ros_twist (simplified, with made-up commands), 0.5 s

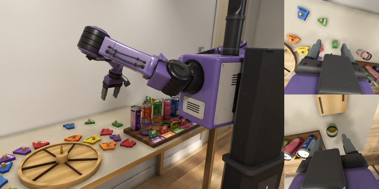R 573 -222 144, -1 0 -100, 26 -97 0, 66. L 547 301 177, 36 9 -93, 26 -97 0, 68. Base. Camera -474 677 466, 84 -48 -25, -49 -87 4

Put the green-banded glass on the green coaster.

right_twist: {linear: {x: 0.000, y: -0.002, z: -0.030}, angular: {x: 0.00, y: 0.00, z: 0.00}}
right_gripper: {position: 0.066}
left_twist: {linear: {x: 0.000, y: 0.000, z: 0.000}, angular: {x: 0.00, y: 0.00, z: 0.00}}
left_gripper: {position: 0.068}
cmd_vel: {linear: {x: 0.000, y: 0.000}, angular: {z: 0.000}}
